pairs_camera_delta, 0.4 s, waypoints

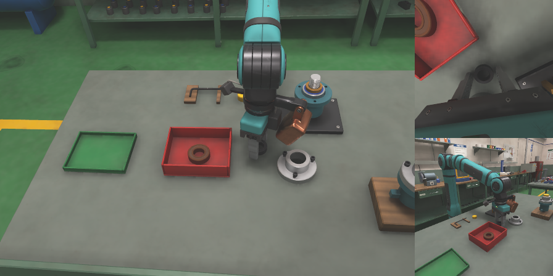R 119 16 864, 7 68 73, 42 -68 59, 52. Camera 662, -7 -68 -73

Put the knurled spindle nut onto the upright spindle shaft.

position x=+0 y=+1 z=+0 rotation rx=-0.2 ry=-0.1 rz=+0.1 grip=-40
